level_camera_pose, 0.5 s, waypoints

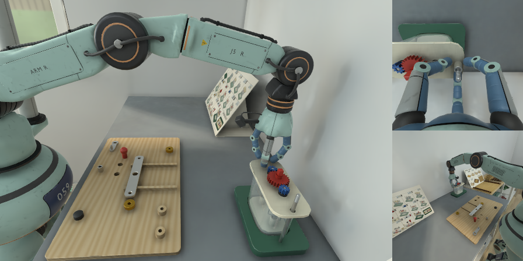R 208 344 465, 0 100 0, 44 0 90, 26, tips 0 -21 147, 18 11 146, -18 11 147. Base. Camera 492, 2 49 87, 100 -4 0
R552586366500600500544500590026t500500500i500500500m500500500 B500500500

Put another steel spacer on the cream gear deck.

R550570367500600500544500590027t500499500m499501500
